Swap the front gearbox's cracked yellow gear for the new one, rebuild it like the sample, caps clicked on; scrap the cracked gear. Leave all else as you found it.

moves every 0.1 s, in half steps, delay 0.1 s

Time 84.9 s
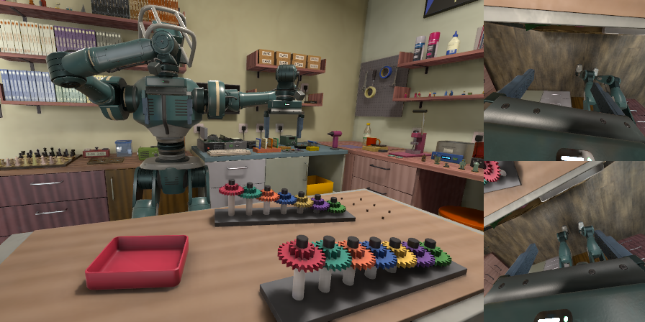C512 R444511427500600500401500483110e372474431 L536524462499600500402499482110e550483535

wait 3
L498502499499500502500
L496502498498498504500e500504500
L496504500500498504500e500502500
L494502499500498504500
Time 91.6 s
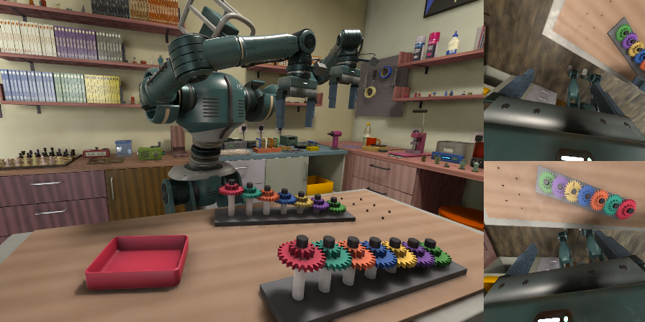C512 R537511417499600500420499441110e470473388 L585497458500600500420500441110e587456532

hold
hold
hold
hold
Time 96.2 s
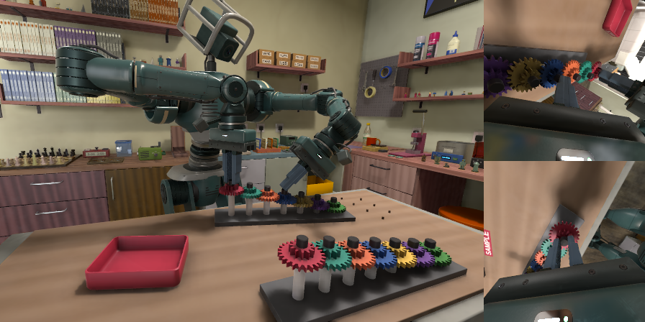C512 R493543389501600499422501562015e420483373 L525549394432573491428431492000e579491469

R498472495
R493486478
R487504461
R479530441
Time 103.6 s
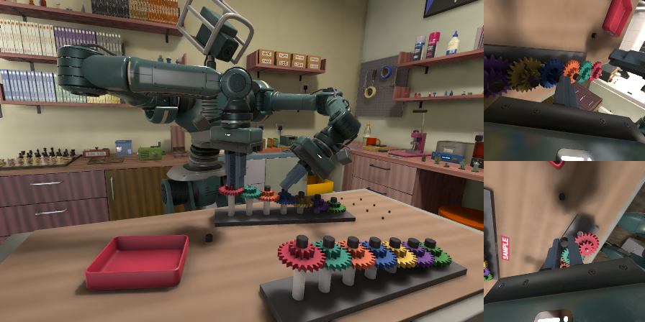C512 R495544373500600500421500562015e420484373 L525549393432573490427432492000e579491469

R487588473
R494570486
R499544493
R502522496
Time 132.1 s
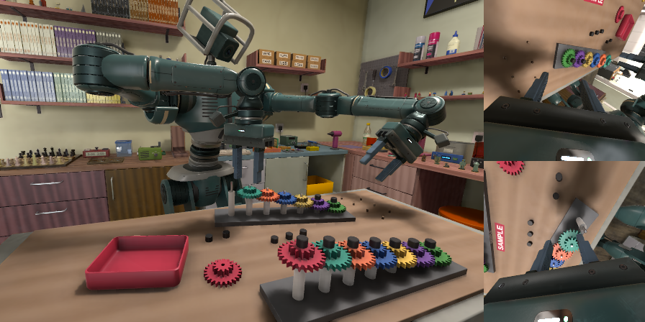C512 R503540385500600499421500562046e430482373 L586540403434574492426433492060e577493467

R503514515
hold
hold
hold
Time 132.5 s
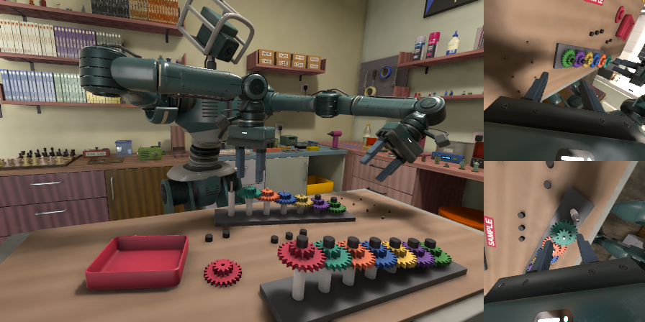C512 R504542390500600500421500562046e432483373 L586540403434574492426433492060e577493467

R501514498
R501528498
R500534500
R500532500e504508500
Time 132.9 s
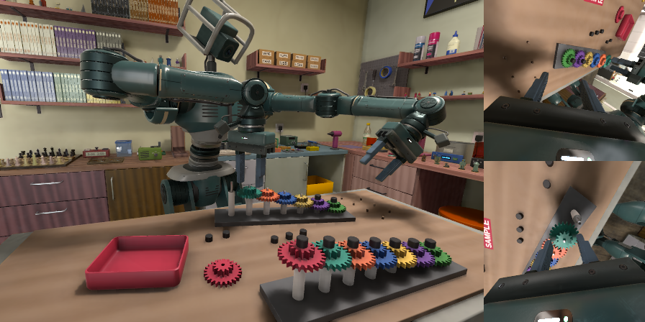C512 R505546390500600500421500562046e432485373 L586540403434574492426433492060e577493467

R500520500
hold
R500500500
R500498500500500500460
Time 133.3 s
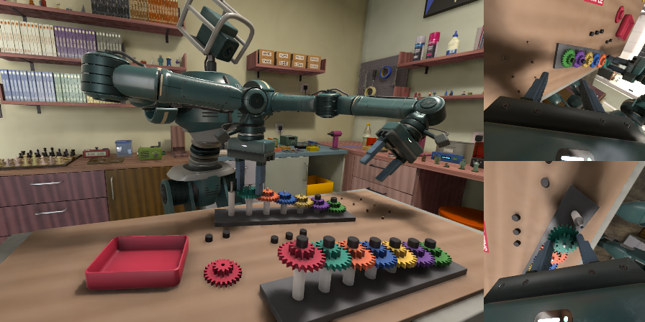C512 R505550390500600500421500562046e432486373 L586540403434574492426433492060e577493467

R500498500500500500460
R500500500500500500460
hold
R500498500
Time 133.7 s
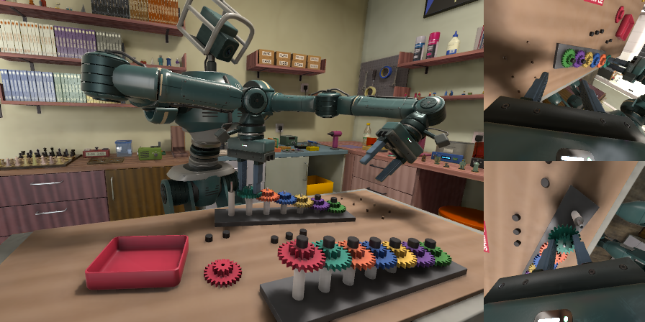C512 R505550390500600500421500562032e432486373 L586540403434574492426433492060e577493467

R500488500
R500474500
R500460500
R493450496
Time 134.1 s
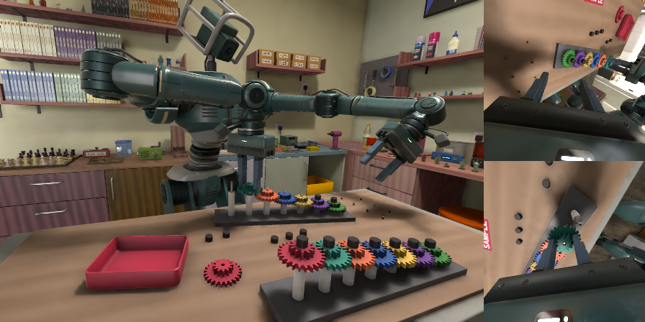C512 R505544390500600500421500562032e432484373 L586540403434574492426433492060e577493467

R468450487
R443460476
R424484468
R415510463
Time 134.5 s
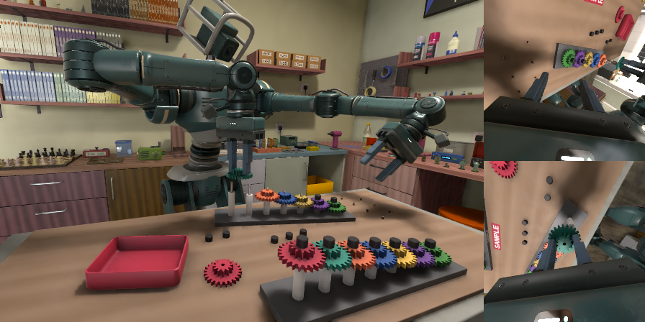C512 R496536386500600500421500562032e424481373 L586540403434574492426433492060e577493467

R415532463
R419544465
R424554468e425520521
R430562469e436518522
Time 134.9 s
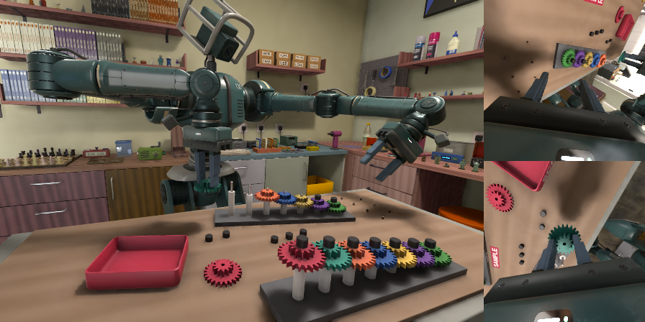C512 R477544378500600500421500562032e405485376 L586540403434574492426433492060e577493467

R446570478500500500500
R461572484
R476556489
R489536494
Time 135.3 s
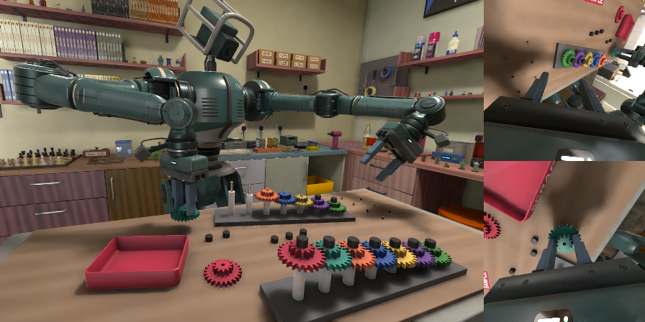C512 R466559373500600500421500562032e394490380 L586540403434574492426433492060e577493467

R498516499
hold
hold
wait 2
R500508500
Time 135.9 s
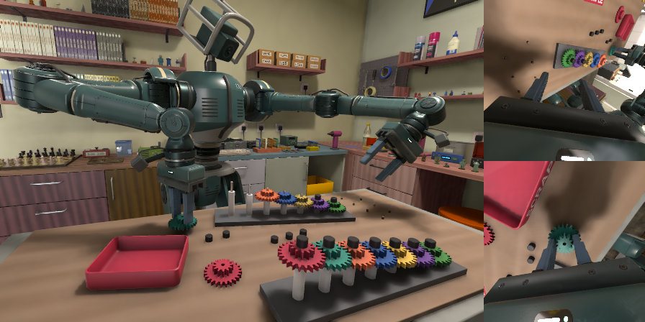C512 R466562373500600500421500562032e393491380 L586540403434574492426433492060e577493467

R500516500
R500518500
R500516500500500500514
R500510500
